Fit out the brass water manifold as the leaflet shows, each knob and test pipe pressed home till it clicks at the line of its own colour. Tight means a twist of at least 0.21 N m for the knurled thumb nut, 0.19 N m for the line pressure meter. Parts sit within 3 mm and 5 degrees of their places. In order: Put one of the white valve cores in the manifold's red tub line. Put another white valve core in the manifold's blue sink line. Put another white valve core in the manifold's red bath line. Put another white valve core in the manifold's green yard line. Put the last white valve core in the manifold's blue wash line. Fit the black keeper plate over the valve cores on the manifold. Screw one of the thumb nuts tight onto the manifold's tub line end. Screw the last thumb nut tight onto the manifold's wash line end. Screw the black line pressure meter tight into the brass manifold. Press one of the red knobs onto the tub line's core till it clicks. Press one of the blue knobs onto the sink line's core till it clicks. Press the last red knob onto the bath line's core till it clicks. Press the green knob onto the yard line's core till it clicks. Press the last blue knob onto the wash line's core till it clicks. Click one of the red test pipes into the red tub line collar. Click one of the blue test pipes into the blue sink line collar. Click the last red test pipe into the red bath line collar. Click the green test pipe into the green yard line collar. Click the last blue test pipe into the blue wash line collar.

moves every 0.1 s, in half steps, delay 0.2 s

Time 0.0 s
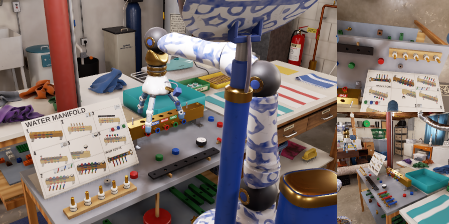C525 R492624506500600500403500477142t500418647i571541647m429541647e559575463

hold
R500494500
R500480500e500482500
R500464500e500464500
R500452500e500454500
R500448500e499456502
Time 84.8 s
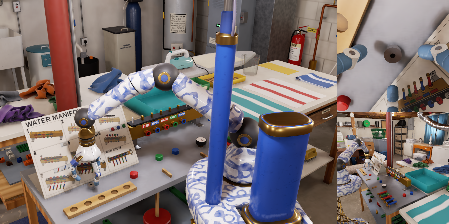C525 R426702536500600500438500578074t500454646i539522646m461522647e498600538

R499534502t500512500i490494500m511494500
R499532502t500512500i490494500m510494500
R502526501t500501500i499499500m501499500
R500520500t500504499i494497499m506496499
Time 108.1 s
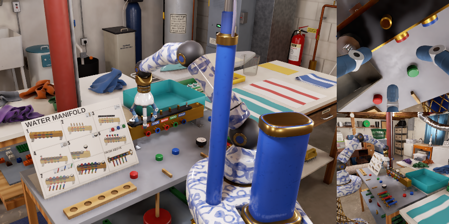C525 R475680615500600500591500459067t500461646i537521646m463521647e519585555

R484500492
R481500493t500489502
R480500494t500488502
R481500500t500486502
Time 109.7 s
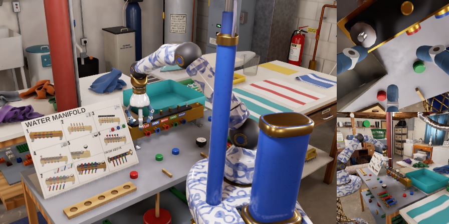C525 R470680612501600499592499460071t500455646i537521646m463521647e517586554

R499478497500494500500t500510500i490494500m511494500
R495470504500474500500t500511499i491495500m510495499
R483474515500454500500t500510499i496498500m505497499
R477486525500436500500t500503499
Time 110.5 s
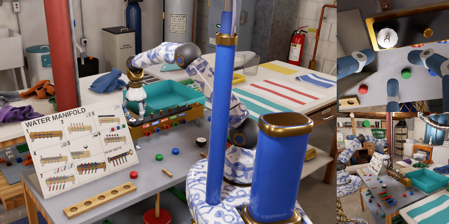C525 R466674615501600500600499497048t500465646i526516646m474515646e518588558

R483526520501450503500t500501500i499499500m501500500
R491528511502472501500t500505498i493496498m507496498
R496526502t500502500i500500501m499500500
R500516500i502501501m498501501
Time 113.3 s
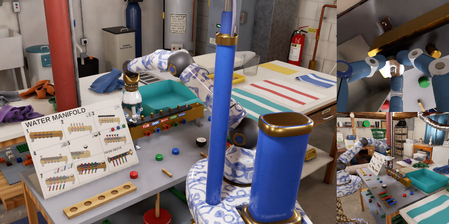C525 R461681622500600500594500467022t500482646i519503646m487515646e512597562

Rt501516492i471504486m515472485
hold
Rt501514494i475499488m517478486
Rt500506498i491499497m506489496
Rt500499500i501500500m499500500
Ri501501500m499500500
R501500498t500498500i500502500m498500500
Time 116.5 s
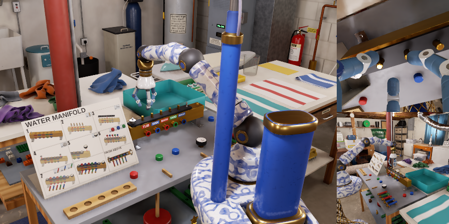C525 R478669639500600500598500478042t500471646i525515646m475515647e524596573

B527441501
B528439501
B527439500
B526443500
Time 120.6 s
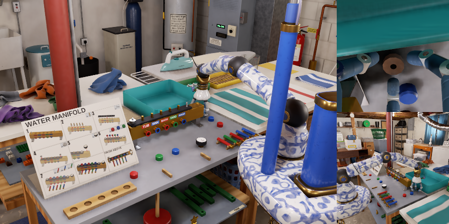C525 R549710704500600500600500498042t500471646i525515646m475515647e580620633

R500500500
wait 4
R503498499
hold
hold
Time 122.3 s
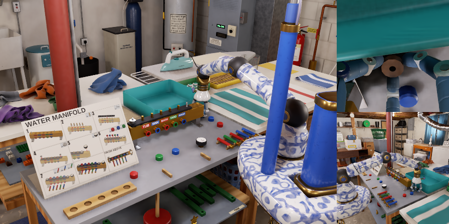C525 R549711704500600500600500498027t500478647i519511647m482511647e580620633

Rt500506498i492495496m508495496
Rt500511495i486492492m514492492
Rt500514494i483490491m517490491
Rt500513494m515491491
R500490500
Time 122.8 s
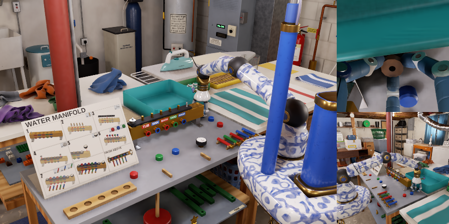C525 R549711704500600500600500498023t500479646i517510646m484510646e580620633

R500474500500498500500i485491492
R502452501500490500500m514490492
R506434502500474500500
R517418504500458500500
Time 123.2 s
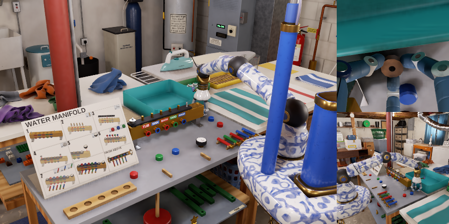C525 R549710704500600500600500498022t500480646i517510646m485510646e580619633

R528406504497444501500
R539402506497434501500
R548404507500428500500
R550412504500426500500
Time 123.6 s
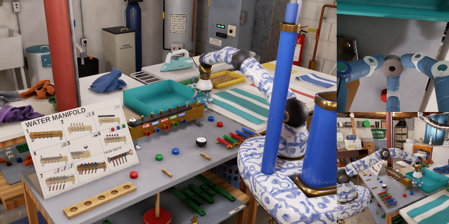C525 R552692704500600500597500526022t500480646i517510646m484509646e584611632

R550414499500426500500
R545418496500426500500
R539418492498426499500
R529420488498428499500
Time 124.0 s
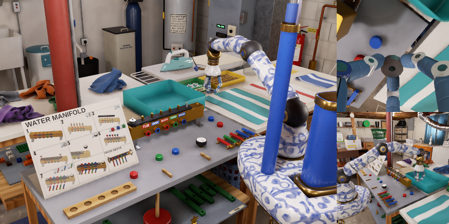C525 R561675705500600500575500567022t500480646i517510646m484509646e593600630

R521420485497428501500
R514420478497426501500
R505420474500426500500
R493424470500426500500
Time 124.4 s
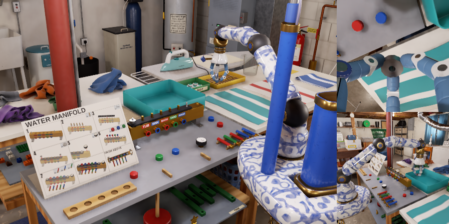C525 R569656703500600500524500597022t500480646i517510646m484509646e599593627

R484428466498426499500
R472436463498426499500
R461444461500428500500
R449456458499428502500t500513494m513489493
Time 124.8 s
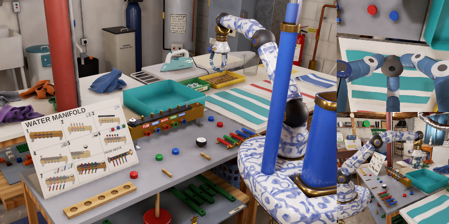C525 R569640697500600500470500595022t500480646i517510646m484509646e601587622

R440468457497426501500
R433484457498426499500
R429496459500426500500
R426510460499426502500
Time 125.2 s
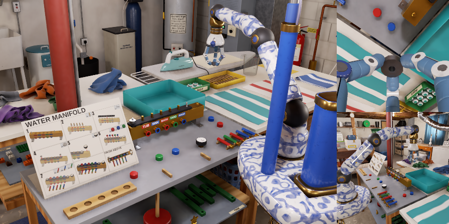C525 R560631689500600500430500571023t500480646i517510646m484509646e598585619

R428524463499428502500
R432540466499428502500
R435556468500426500500i487491493m515490492
R444572473500426500500
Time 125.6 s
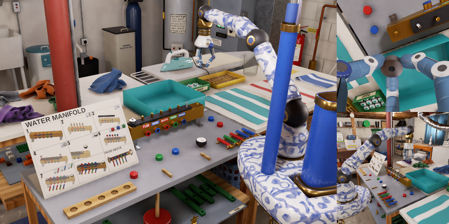C525 R543632680500600499402500519023t500480646i516510646m484509646e592587618

R453584477501428503500
R466588483501432503500
R479588489501440503500
R485582493499450502500
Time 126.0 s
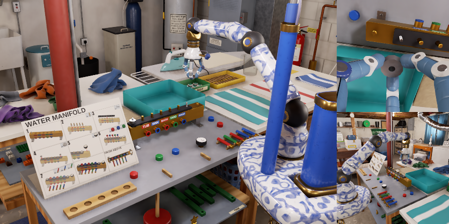C525 R531647674500600499406500466023t500479646i517510646m484509646e589589618

R493570496500460500500
R497556498502470501500
R498544499501482503500
R501528498499490502500
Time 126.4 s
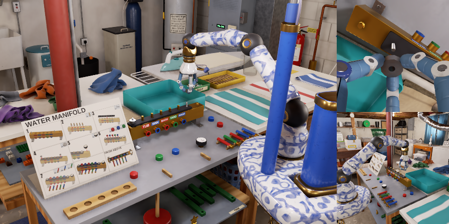C525 R527662672500600499424499435023t500479646i517510646m484509646e588592620

R502512501
hold
hold
R500500500503500499500
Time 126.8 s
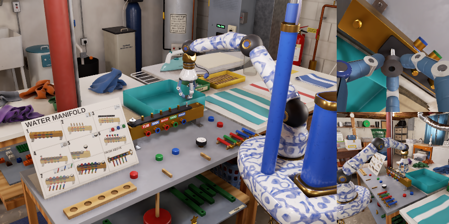C525 R527671672500600499433499426023t500479646i517510646m484509646e589593622

R498502496506500502500
R496502495511500502500
R497504498508500503500
R498508499
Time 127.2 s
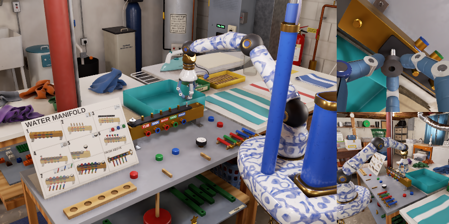C525 R527671672499600502433501426023t500479646i517510646m484509646e589592621

R500512500502500501500
R502512501
R500510500i487490493m514490491
R500510500
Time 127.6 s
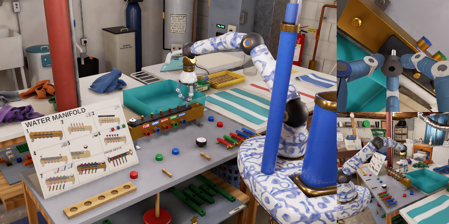C525 R526673672498600505433502426023t500479646i517510646m484509646e589591620

R500512500
R502512501
R502510501
R502510501
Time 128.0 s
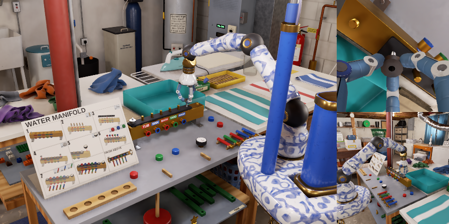C525 R526676672498600505433503426022t500479646i517509646m484509646e589591620

R502510501
R502512501
R502510501
R502510501
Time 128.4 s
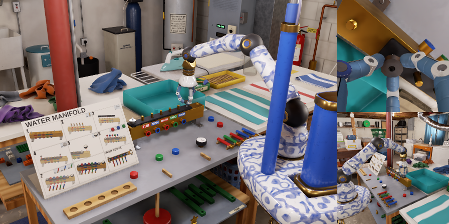C525 R526678672498600505433503426023t500479646i517509646m484509646e589592621

R502496501
hold
Rt500514493m513489492
hold
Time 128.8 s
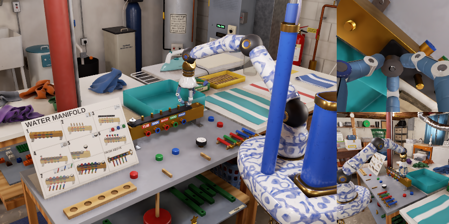C525 R526679672498600505433503426023t500480646i517509646m484509646e588592621

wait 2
R503500499
R503502499498502499500
R503506499
R503508499
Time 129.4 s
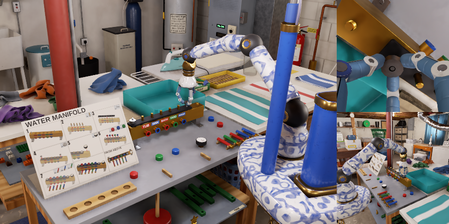C525 R526679672498600505433503426022t500480646i517510646m484509646e589592621

R503508499
R503508499
hold
hold
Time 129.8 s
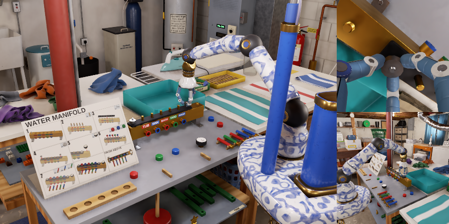C525 R526680672499600504432502426023t500480646i517510646m484509646e588593621

R502504501500522500500
R502504501500550500500t500512495i489490494m513489493
R502504501500582500500
R502504501500608500500i489491495m512489493
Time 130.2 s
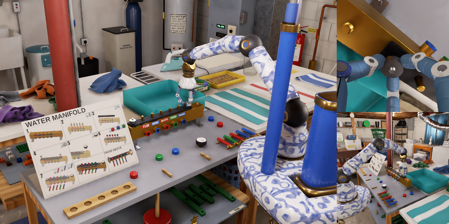C525 R526680672499600504428502430022t500480646i517510646m484510646e588593621

R502504504500622500500
R502504504498624499500t500511495i489491495
R502504504498624499500
R503504502499614497500
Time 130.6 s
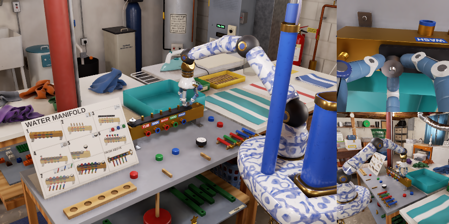C525 R526680672501600504400501493023t500480646i517510646m484510646e584593618

R503504502501574498500
hold
Ri488493494m510489494
hold
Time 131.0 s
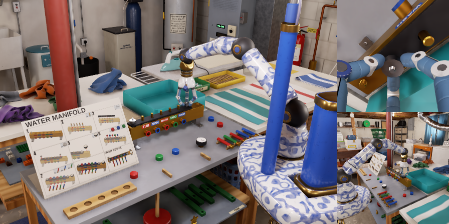C525 R526680672504600501420502560023t500480646i518509647m485510646e579595616

R500500500500500500500
hold
hold
R502500501
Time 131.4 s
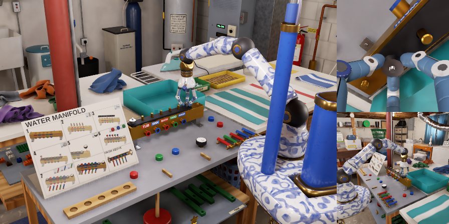C525 R526680673503600502423502564023t500480646i518509646m485510646e579595616

R500500500
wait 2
Ri488494495m509489494
Rt500511495m510491494
R502502501499500502500t500505498i494497498m504495498
R502504501497500505500t500499500i500499500m501500500
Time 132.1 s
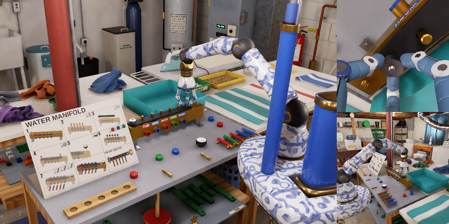C525 R526680673503600502423502564023t500479646i518509646m484509646e579595616

R502502501497502505500i501500500m499501500
R499500502t500499500i502501500m499501500
R496496502t500498500i502501500m498501500
R496492502t500497500i503501500m497501500
